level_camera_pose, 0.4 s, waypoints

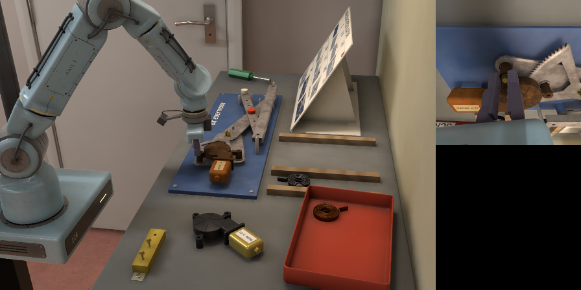R -84 675 1303, 1 100 0, -2 0 100, 12. Base. Camera 727, -2 46 89, 100 4 0
R479669576501600500498500600012 B500500500

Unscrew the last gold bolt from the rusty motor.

R480669576500600500569500572012
